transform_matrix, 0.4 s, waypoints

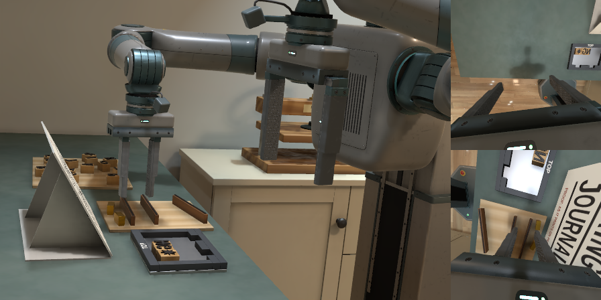R 548 -112 73, 1 0 -100, 100 -6 1, 46. L 528 423 261, 0 0 -100, 0 -100 0, 128. Base. Camera 1073 1214 467, -47 -86 -20, -88 46 9
right matrix: 0.063 0.998 0.006 0.548 0.998 -0.063 0.005 -0.112 0.005 0.006 -1.000 0.073; gripper: 0.046
left matrix: 1.000 0.001 0.001 0.528 0.001 -1.000 -0.004 0.423 0.001 0.004 -1.000 0.261; gripper: 0.128
base: 0.000 0.000 0.000

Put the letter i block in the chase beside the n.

right matrix: -0.028 1.000 0.000 0.530 1.000 0.028 -0.002 -0.273 -0.002 0.000 -1.000 0.077
left matrix: 1.000 0.001 0.000 0.528 0.001 -1.000 -0.004 0.423 0.000 0.004 -1.000 0.261
base: 0.000 0.000 -0.001
